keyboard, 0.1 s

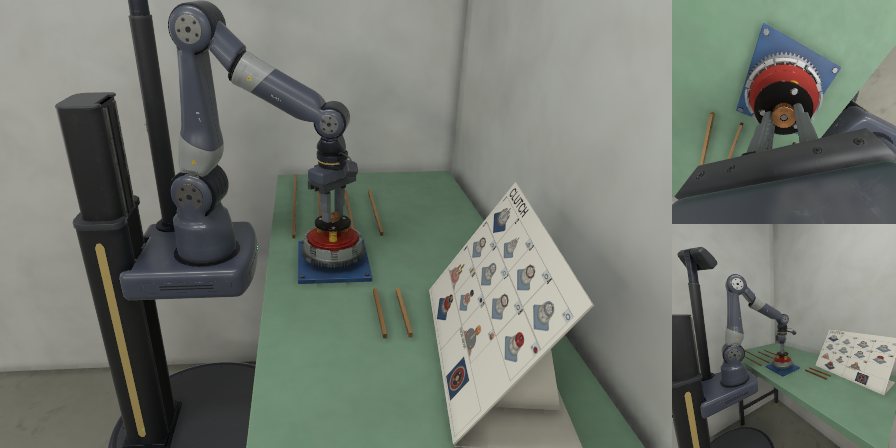R -10 523 1119, 0 100 0, -70 0 -71, 30. Base. Camera 653, 0 44 90, 100 0 0

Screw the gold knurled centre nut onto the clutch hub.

> e12 x14
